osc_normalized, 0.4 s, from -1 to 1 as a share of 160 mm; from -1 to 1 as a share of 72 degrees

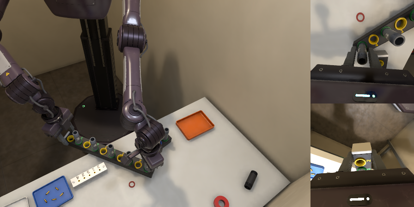R 550 -1 31, 8 23 -97, -94 34 0, 45. L 675 322 76, 0 0 -100, -84 -54 0, 30. Camera 1006 301 820, -64 5 -77, -1 100 7

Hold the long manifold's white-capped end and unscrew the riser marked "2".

[0.000, 0.000, 0.000, 0.000, 0.000, 0.000, 0.37, 0.000, 0.005, 0.003, -0.001, 0.001, -0.697, 0.45]
